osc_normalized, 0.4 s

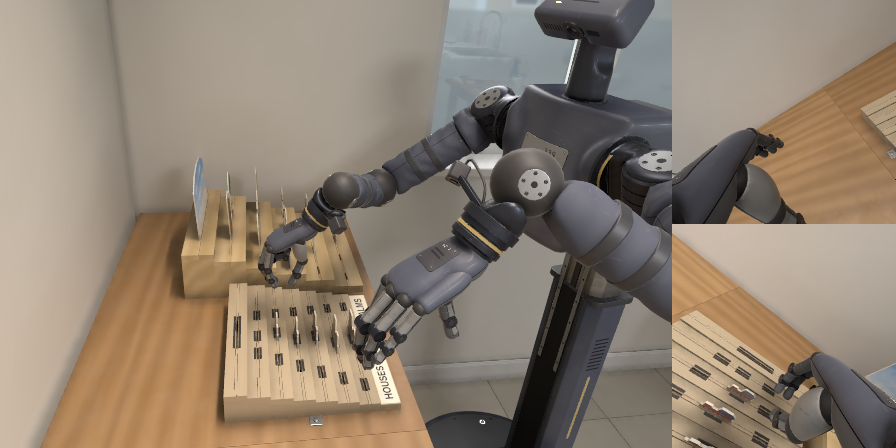R 603 -93 968, 3 0 -100, 98 -18 3, 19, tips 15 30 124, 24 64 125, 6 64 125, -10 40 62, -22 40 56. L 557 353 1163, 0 0 -100, -100 0 0, 96, tips 15 12 123, 21 -106 124, 4 -106 125, -13 -107 122, -28 -104 102. Base. Camera 807 781 1549, -30 -84 -45, -95 31 6

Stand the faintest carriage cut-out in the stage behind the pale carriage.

[-0.305, -0.486, 0.138, 0.002, 0.010, 0.013, 0.60, 0.000, 0.000, 0.000, 0.000, 0.000, 0.000, 0.000, 0.000, 0.000, 0.001, 0.000, 0.014, -0.005, -0.002, 0.006, 0.000, 0.000, 0.000, 0.000, 0.000, 0.000, -1.00, 0.000, 0.000, 0.000, 0.000, 0.000, 0.000, 0.000, 0.000, 0.000, 0.000, 0.000, 0.000, 0.000, 0.000, 0.000, 0.000, 0.000, 0.000]
